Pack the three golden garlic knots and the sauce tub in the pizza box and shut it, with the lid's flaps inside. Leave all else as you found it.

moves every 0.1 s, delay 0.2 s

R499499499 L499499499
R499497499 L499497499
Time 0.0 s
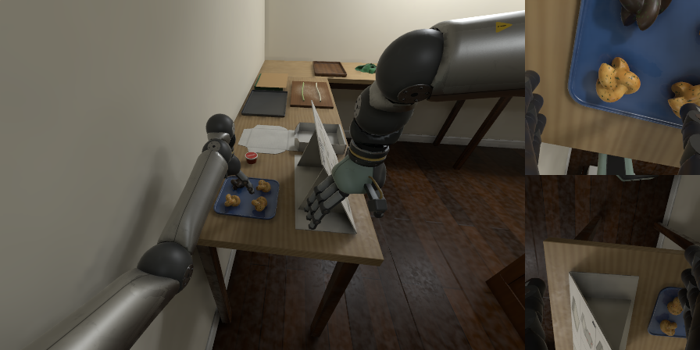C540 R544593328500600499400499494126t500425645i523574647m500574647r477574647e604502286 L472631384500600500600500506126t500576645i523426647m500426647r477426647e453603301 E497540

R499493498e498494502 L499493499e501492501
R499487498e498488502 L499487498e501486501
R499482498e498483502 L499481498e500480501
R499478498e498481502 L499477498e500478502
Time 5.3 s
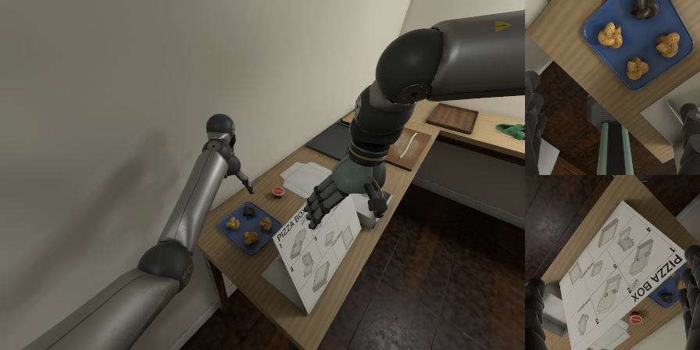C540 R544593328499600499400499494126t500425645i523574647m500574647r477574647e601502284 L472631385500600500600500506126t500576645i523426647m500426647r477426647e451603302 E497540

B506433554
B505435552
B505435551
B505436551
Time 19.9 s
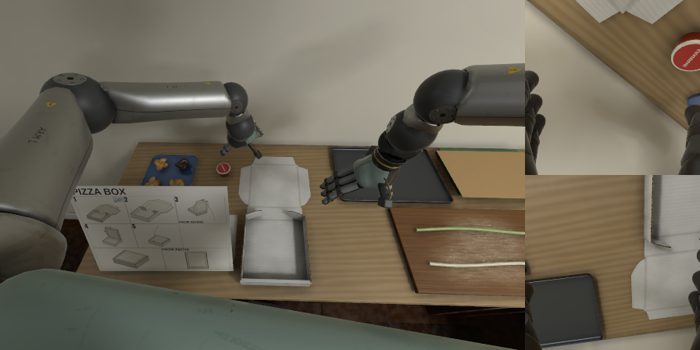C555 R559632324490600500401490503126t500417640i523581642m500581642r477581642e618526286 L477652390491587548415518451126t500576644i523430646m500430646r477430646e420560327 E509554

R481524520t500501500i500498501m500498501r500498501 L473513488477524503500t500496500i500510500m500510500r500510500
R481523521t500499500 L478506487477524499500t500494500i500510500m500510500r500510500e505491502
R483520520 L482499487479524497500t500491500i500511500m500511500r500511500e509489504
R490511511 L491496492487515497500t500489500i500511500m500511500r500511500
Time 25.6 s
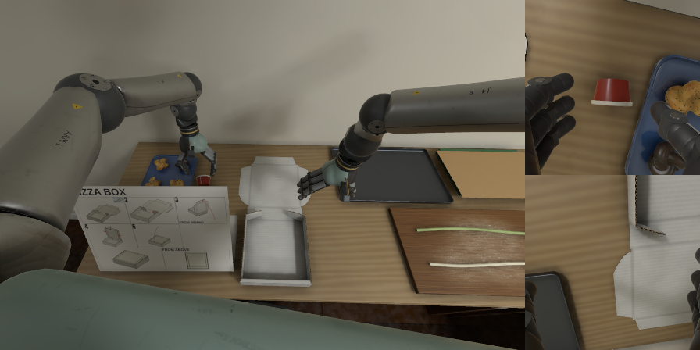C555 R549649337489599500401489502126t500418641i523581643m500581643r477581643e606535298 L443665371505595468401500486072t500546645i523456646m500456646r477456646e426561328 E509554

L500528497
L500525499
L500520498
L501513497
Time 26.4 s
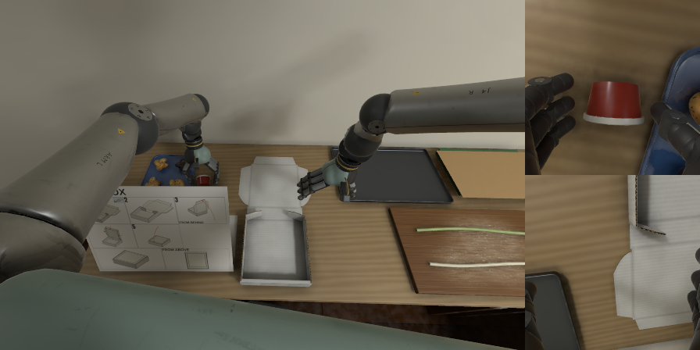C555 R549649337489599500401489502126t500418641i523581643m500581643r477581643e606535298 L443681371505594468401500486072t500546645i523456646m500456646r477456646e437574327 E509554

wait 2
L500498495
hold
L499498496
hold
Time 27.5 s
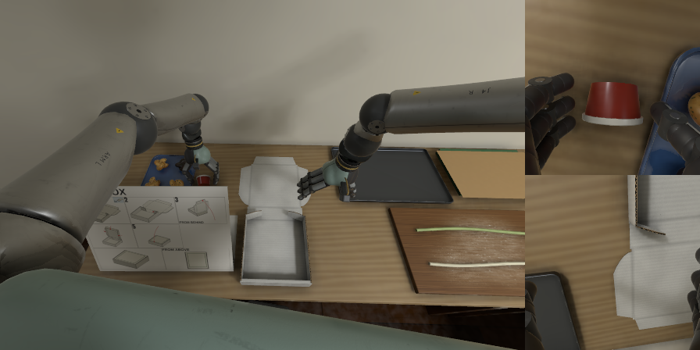C555 R549649337489599500401489502126t500418641i523581643m500581643r477581643e606535298 L443681371505595468401500486069t500545645i523458646m500458646r477458646e436574327 E509554

Lt500488500i500512500m500512500r500512500
Lt500498500i500501500m500501500r500501500
Lt500495500i500502500m500502500r500502500
Lt500492498i500503499m500504499r500503499
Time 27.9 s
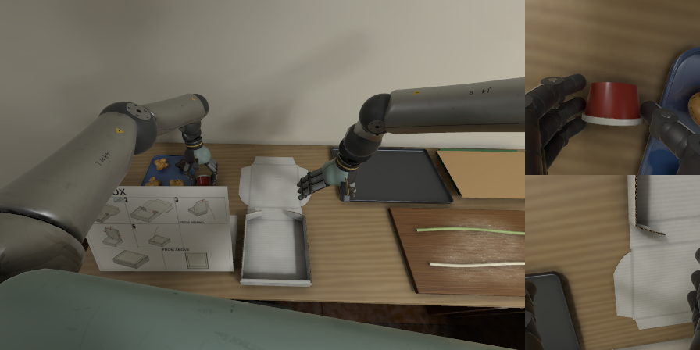C555 R549649337489599500401489502126t500418641i523581643m500581643r477581643e606535298 L443681371505595468401500486048t500534645i523469646m500468647r477469646e436574327 E509554

Lt500490498i500505499m500506499r500505499
Li500505499r500505499
Li500504500m500507499r500504500
Lm500509499
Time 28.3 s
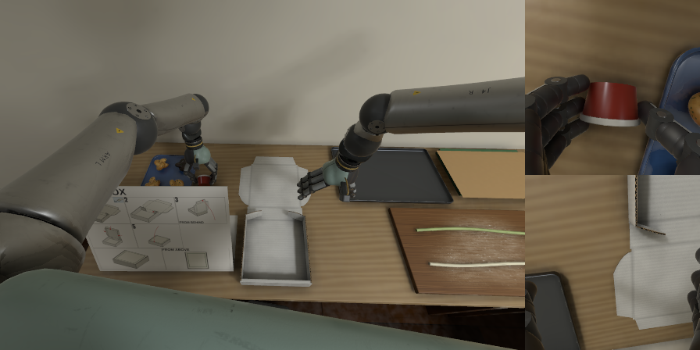C555 R549649337489599500401489502126t500418641i523581643m500581643r477581643e606535298 L443681371505595468401500486046t500531644i523471646m500468646r477471646e436574327 E509554

Lt500493499
Li500503500r500502500
L500497496
L500492496
L500485496501501499500
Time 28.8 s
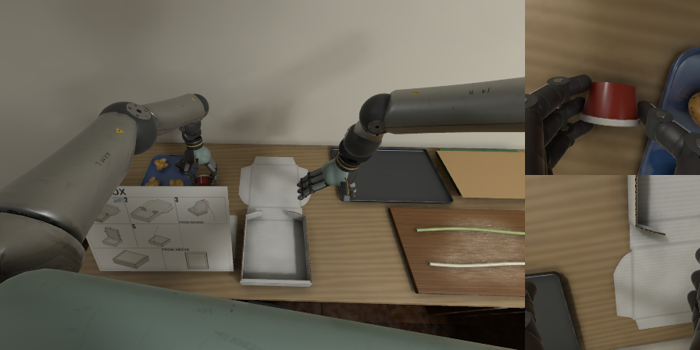C555 R549649337489599500401489502126t500418641i523581643m500581643r477581643e606535298 L443681371505595468401500486045t500531644i523472646m500468647r477475646e436574327 E509554

L502475496503505497500
L506468496507510494500
L513469498510516491500
L519477499512520489500
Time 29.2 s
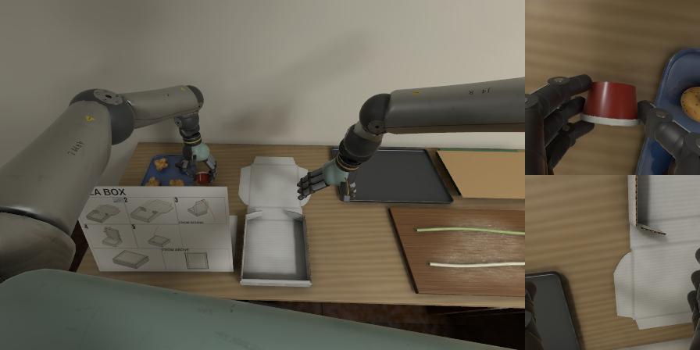C555 R549649337489599500401489502126t500418641i523581643m500581643r477581643e606535298 L444671370507596473400505494045t500531644i523472646m500468647r477475646e420564327 E509554

L526488501514521488500
L530496502514522487500
L531501503514522487500
L529501503514522487500e490500495
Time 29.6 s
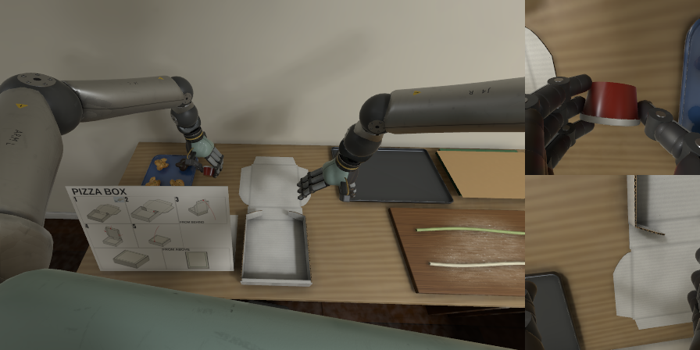C555 R549648337489599500401489502126t500418641i523581643m500581643r477581643e606535298 L453665372516598487405519523045t500531644i523472646m500468647r477476646e410558324 E509554

L528501503515522487500
L528501503515521487500
L529502502514522487500
L529501503515523487500
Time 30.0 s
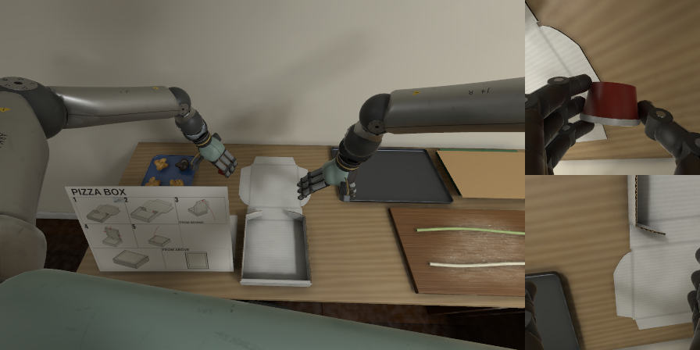C555 R549649337489599500401489502126t500418641i523581643m500581643r477581643e606535298 L466666374533595500423527557045t500531644i523472646m500468647r477476646e404558321 E509554

L529502504515522487500
L529502504514522487500
L529502504514522487500
L528502504515521488500
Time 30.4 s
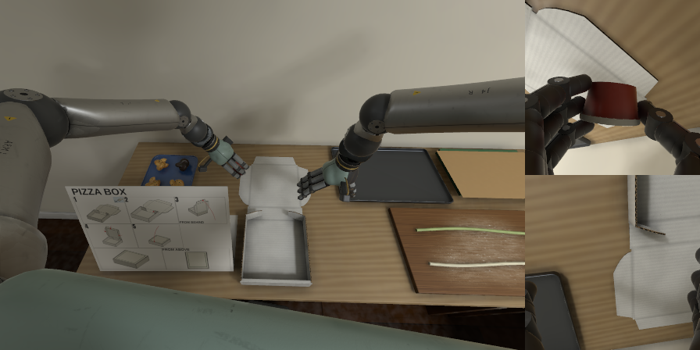C555 R549649337489599500401489502126t500418641i523581643m500581643r477581643e606535298 L481667376554584505457523587045t500531644i523472646m500468647r477476646e403564320 E509554

L529502504515522487500
L528503504514521488500
L522511503511517490500
L516518502508512493500
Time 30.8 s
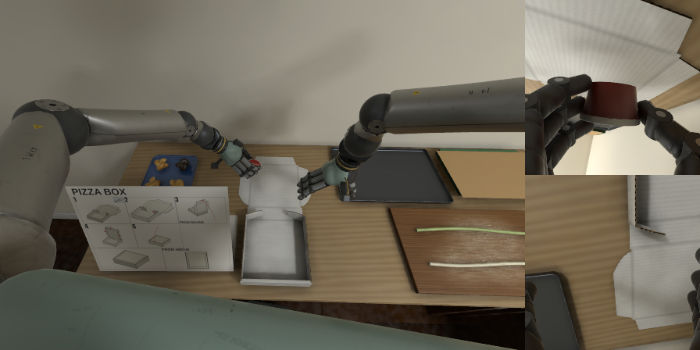C555 R549649337489599500401489502126t500418641i523581643m500581643r477581643e606535298 L494669378570572501491507599045t500531644i523472646m500468647r477476646e410570322 E509554

L508521500505505496500
L502519499502501499500i500504499m500509498
L499515498
L499508498
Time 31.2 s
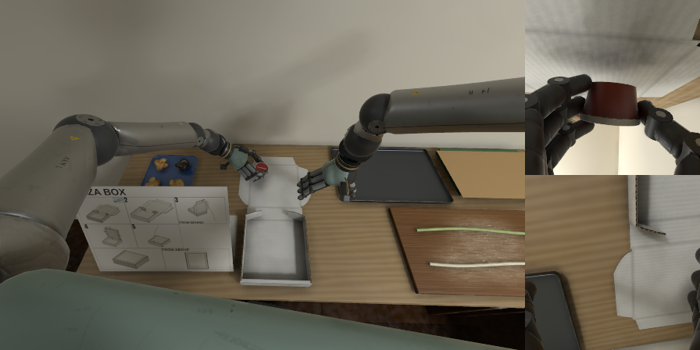C555 R549649337489599500401489502126t500418641i523581643m500581643r477581643e606535298 L498677379575567498503500600045t500531644i523472646m500468647r477476646e417579322 E509554

L500503499
hold
hold
Lt500495499i500503499m500507499
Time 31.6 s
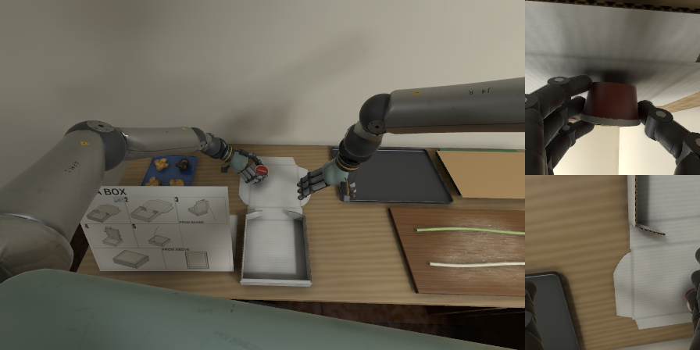C555 R549648337489599500401489502126t500418641i523581643m500581643r477581643e606535298 L498680379574567498502500600045t500531644i523473646m500468647r477476646e419581322 E509554

Lt500498500i500501500m500502500
Lt500501500i500499500m500499500
Lr500499500
Lt500501500i500499500m500499500r500498500
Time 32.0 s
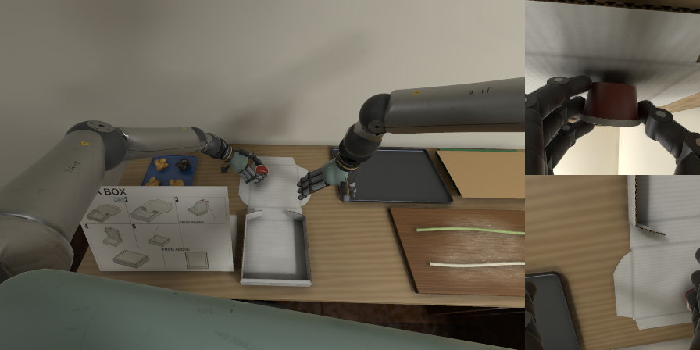C555 R549649337489599500401489502126t500418641i523581643m500581643r477581643e606535298 L498680379574567498502500600046t500531645i523472646m500468647r477476646e419581322 E509554

Lt500501500i500498500m500499500
Lt500503500i500496501m500497500r500496500
Lt500507500i500490501m500494500r500491501
Lt500511500i500484501m500491500r500486501
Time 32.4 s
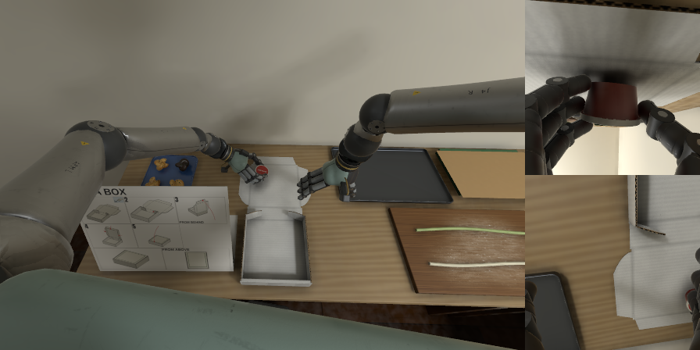C555 R549649337489599500401489502126t500418641i523581643m500581643r477581643e606535298 L498680379574567498502500600049t500533645i523472645m500466647r477474646e419581322 E509554

Lt500512500i500479501m500490500r500485501
Lt500508500i500479500
Li500483500m500497500
Li500488499
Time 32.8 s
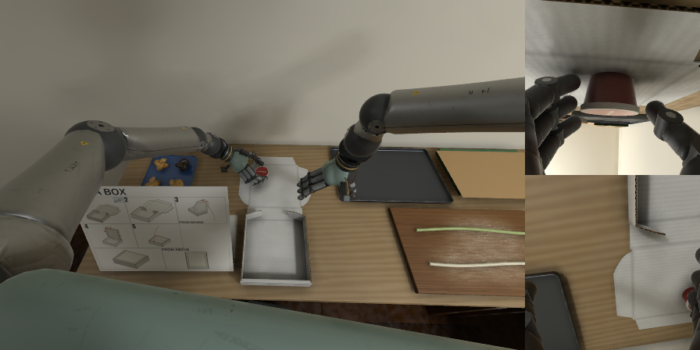C555 R549649337489599500401489502126t500418641i523581643m500581643r477581643e606535298 L498680379574567498502500600071t500544645i523457646m500456647r477459647e419580322 E509554

hold
Li500496500m500501500
Li500499500
Li500501501
Li500502501
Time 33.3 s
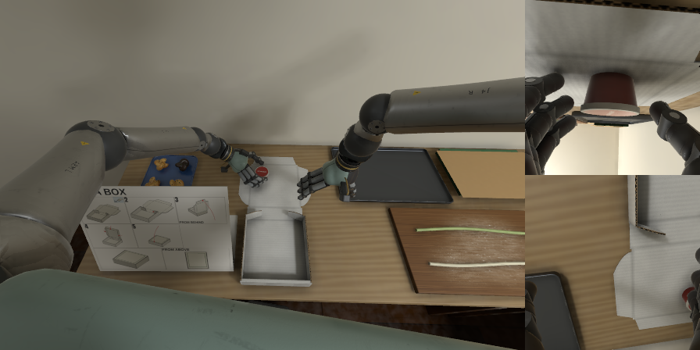C555 R549649337489599500401489502126t500418641i523581643m500581643r477581643e606535298 L498680379574567498502500600072t500545645i523449646m500456647r477457647e419580322 E509554

Li500504501
Li500505501
L501500499501500502500i500506500
L502499499501500511500i500507500
L503499499501500522500i500508500
L503498499501500527500i500507500
L503498499501500528500
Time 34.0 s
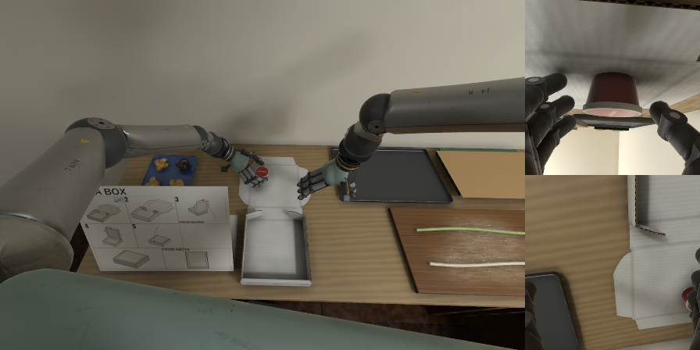C555 R549649337489599500401489502126t500418641i523581643m500581643r477581643e606535298 L498680379566575498502500600072t500545645i523453646m500456647r477457647e423574325 E509554

L503498499501499528500i500501500
L503498499501499528500i500499500e558491505
L503498499501500528500i500498500e566503499
L503499498501500527500
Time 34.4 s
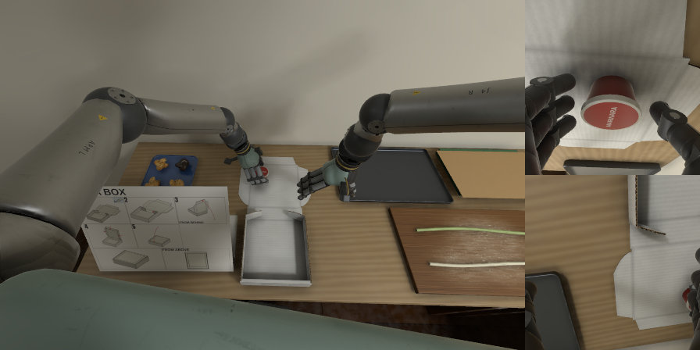C555 R549649337489599500401489502126t500418641i523581643m500581643r477581643e606535298 L498681379531595499502500600072t500546645i523458646m500456647r477457647e440566329 E509554

L502499497500500517500
hold
hold
hold
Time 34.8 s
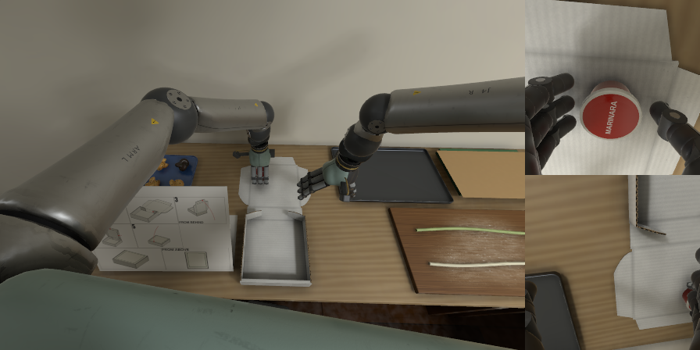C555 R549649337489599500401489502126t500418641i523581643m500581643r477581643e605535298 L498681379501600500503500600072t500546645i523456646m500456647r477457647e458567328 E509554

hold
hold
L500499499
hold
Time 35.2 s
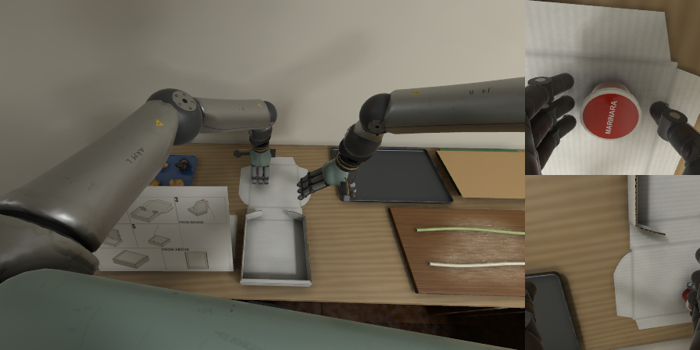C555 R549648337489599500401489502126t500418641i523581643m500581643r477581643e606535298 L499681379501600500502500600072t500546645i523456646m500456647r477457647e460567328 E509554

hold
hold
Lt500498500i500502500m500501500r500501500
Lt500495500i500505500m500505500r500505500
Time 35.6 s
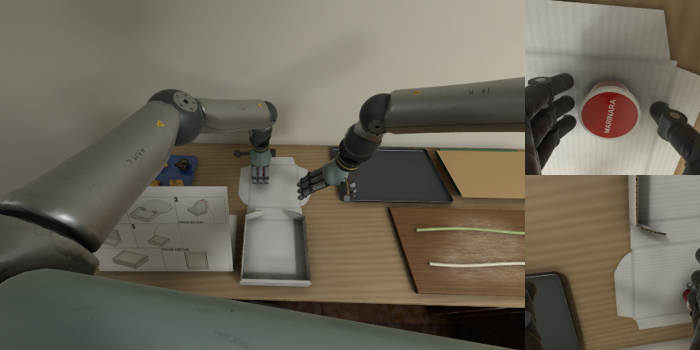C555 R549648337489599500401489502126t500418641i523581643m500581643r477581643e606535298 L498681379500600500502500600072t500546645i523456646m500456647r477457647e459567327 E509554

Lt500491500i500509500m500508500r500508500
Lt500489500i500511500m500511500r500511500
Lt500488500i500512500m500512500r500512500
Lt500488500i500512500m500512500r500512500
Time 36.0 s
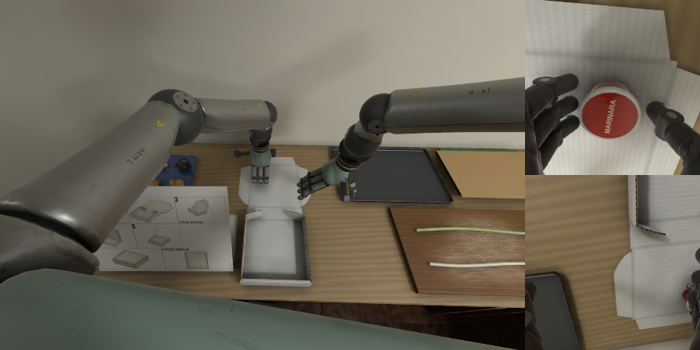C555 R549648337489599500401489502126t500418641i523581643m500581643r477581643e606535298 L499681379500600500502500600059t500539645i523464646m500463647r477463647e460567327 E509554

Lt500492500i500506500m500507500r500503500
Lt500498499i500499500m500502499r500500499
Lt500496498i500498499m500504498r500499499
Lt500494498i500500499m500506498r500502499
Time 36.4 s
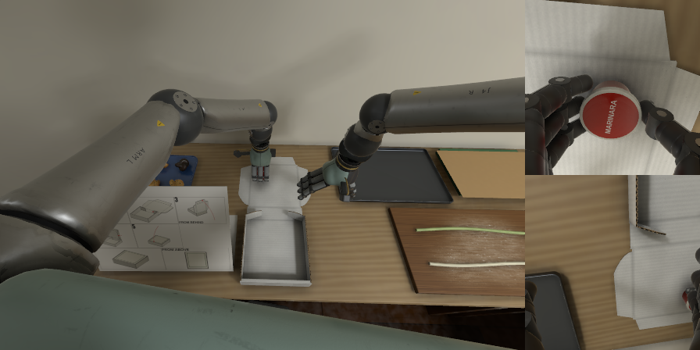C555 R549648337489599500401489502126t500418641i523581643m500581643r477581643e606535298 L499681380500600500502500600047t500532645i523473646m500468648r477472647e460567327 E509554

hold
Lt500493499i500503500m500508499r500504500
Lm500509499
Lt500493499
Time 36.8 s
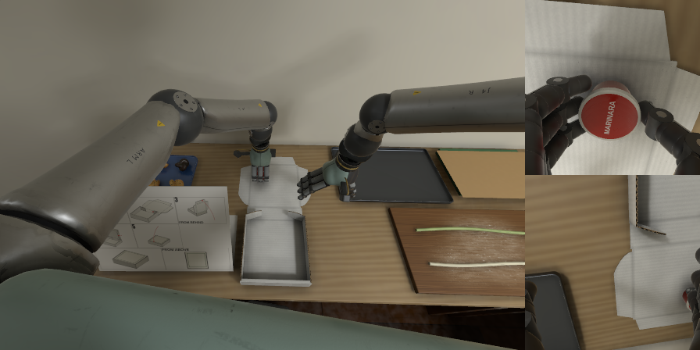C555 R549648337489599500401489502126t500418641i523581643m500581643r477581643e606535298 L498681379500600500502500600046t500531644i523473646m500467647r477473646e460567327 E509554

Lt500493499i500502500m500510498r500503499
hold
L499498499
L499490498e501500501
L499480497
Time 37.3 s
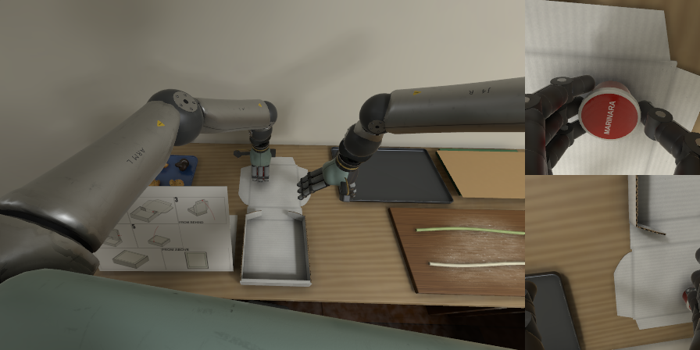C555 R549648337489599500401489502126t500418641i523581643m500581643r477581643e606535298 L499681379500600500502500600045t500530644i523475646m500467647r477473646e460567327 E509554

L498467496
L500459490
L504463472
L509477452
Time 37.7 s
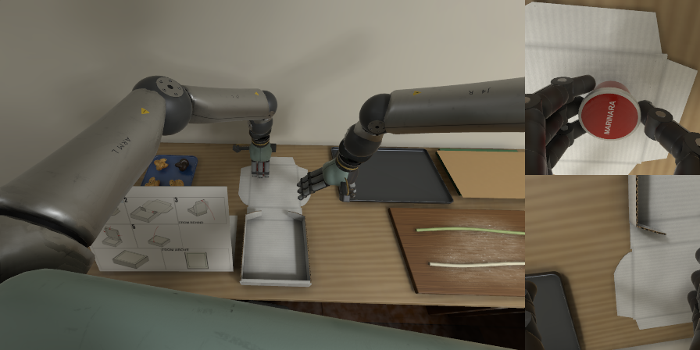C555 R549649337489599500401489502126t500418641i523581643m500581643r477581643e606535298 L499670379500600500502500600045t500530644i523476646m500468647r477474646e455562329 E509554

L512488440
L513495436
L515498436e498500501
L518498438e506501500
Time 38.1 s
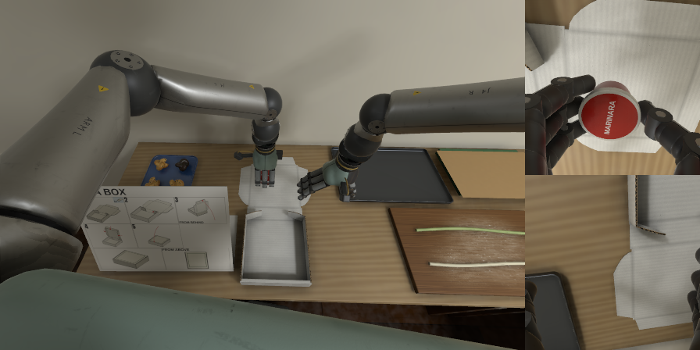C555 R549649337489599500401489502126t500418641i523581643m500581643r477581643e606535298 L503662358500600501502499600045t500530644i523476646m500468647r477474646e444553331 E509554

L521499440e515505500
L524500442e522508499
L528500444e530510497
L529504448e532510496
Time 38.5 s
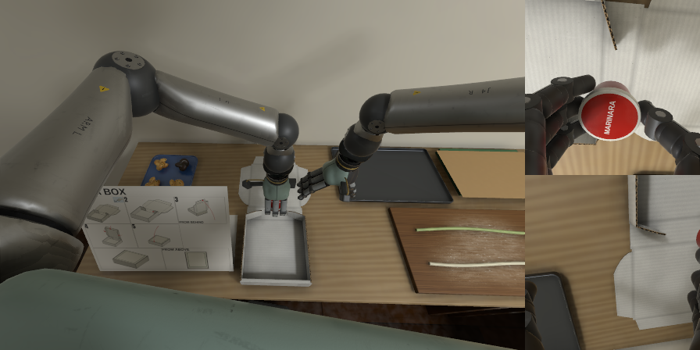C555 R549648337489599500401489502126t500418641i523581643m500581643r477581643e606535298 L513661329500600500502500600045t500530644i523476646m500468647r477474646e447554331 E509554

L524515461
L516527472
L508533486
L500537495
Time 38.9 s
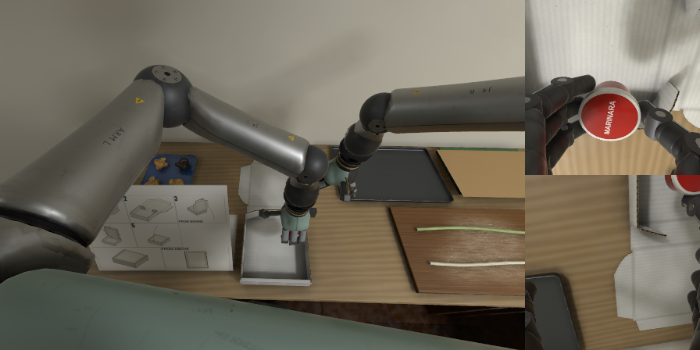C555 R549648337489599500401489502126t500418641i523581643m500581643r477581643e605535298 L522665312500600500502500600045t500530644i523476646m500468647r477474646e458558329 E509554

L498528500
L498517500
L499508499
hold
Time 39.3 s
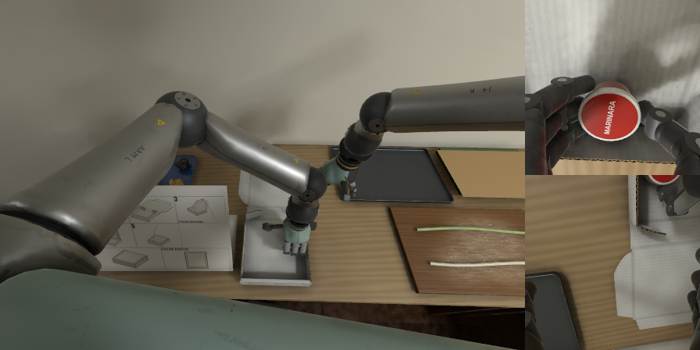C555 R549648337489599500401489502126t500418641i523581643m500581643r477581643e606534298 L524679310500600500502500600045t500530644i523476646m500468647r477474646e463568327 E509554

hold
hold
L499500499500499500500t500494499m500507499
Lt500498500m500502500r500501500
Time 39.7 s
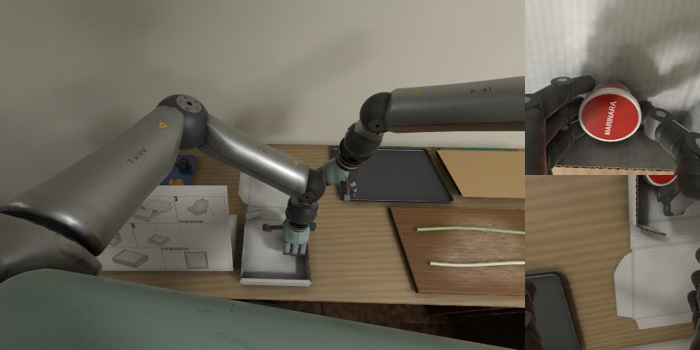C555 R549648337489599500401489502126t500418641i523581643m500581643r477581643e606534298 L524680310500600500502500600045t500530644i523476646m500468647r477474646e463569327 E509554

Lt500501500m500499500r500499500
Li500499500
Lt500501500i500498500m500499500r500499500
Lt500501500r500498500
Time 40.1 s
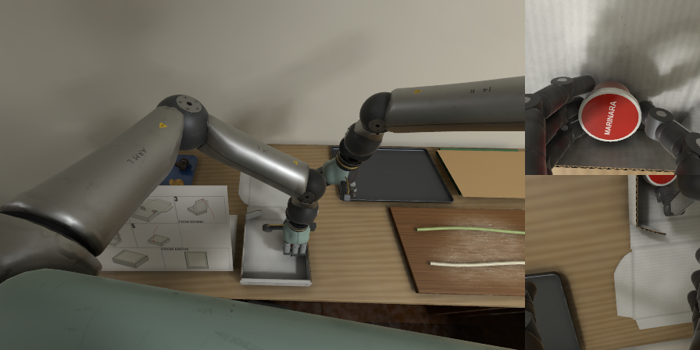C555 R549648337489599500401489502126t500418641i523581643m500581643r477581643e606534298 L524680310500600500501500600048t500532645i523476646m500467647r477473646e463569326 E509554

Lt500503500i500496500m500497500r500497500
Lt500508500i500491500m500494500r500491500
Lt500511500i500486501m500491500r500488501
Lt500512500i500485501m500489500r500487501
Lt500508500m500493500
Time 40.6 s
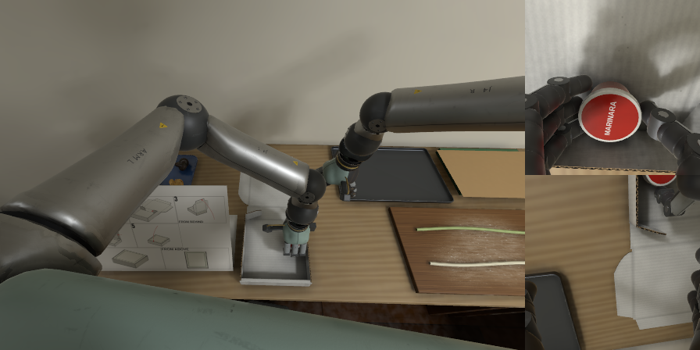C555 R549648337489599500401489502126t500418641i523581643m500581643r477581643e606534298 L524680310500600500501500600053t500535645i523471646m500464647r477470646e463569326 E509554

Lm500497500r500495500
Lm500501500
hold
Lr500499500
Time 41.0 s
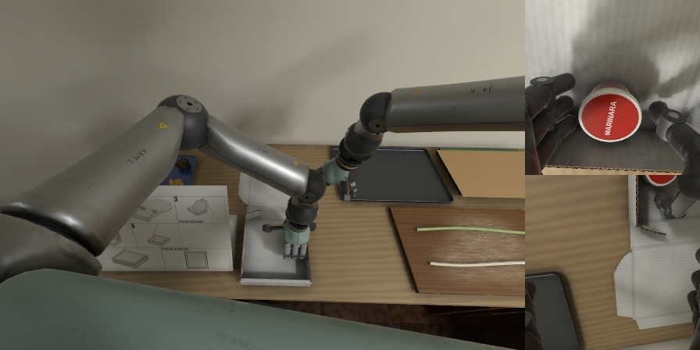C555 R549648337489599500401489502126t500418641i523581643m500581643r477581643e606534298 L524680310500600500501500600072t500545645i523457647m500456647r477457647e463569326 E509554

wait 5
L499498499
L499492499
L499483499
L499469499
L498459501
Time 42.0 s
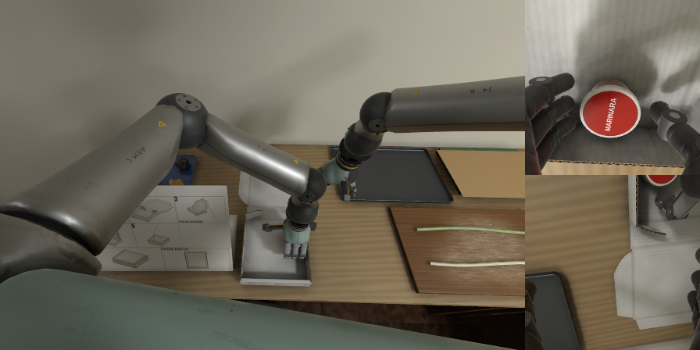C555 R549648337489599500401489502126t500418641i523581643m500581643r477581643e606534298 L524678310500600500502500600072t500545645i523457647m500456647r477456647e463569327 E509554

L491458512500494500500e484470507
L483464525500488500500
L475478539500482500500
L468491550500477500500
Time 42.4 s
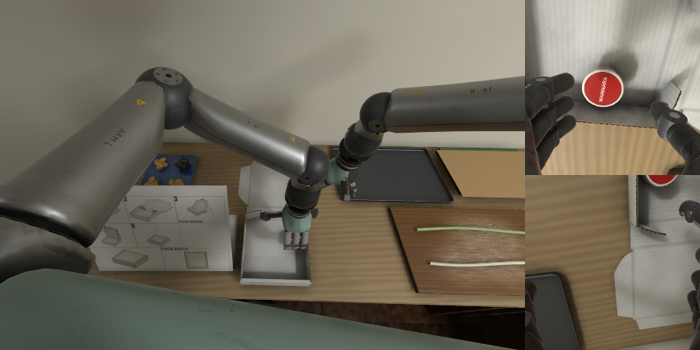C555 R549648337489599500401489502126t500418641i523581643m500581643r477581643e605535298 L521661314500600500495500600072t500545645i523457647m500456647r477456647e458559329 E509554

L466497555500475500500
L465498555500476500500
L462498553500475500500
L459498547500475500500
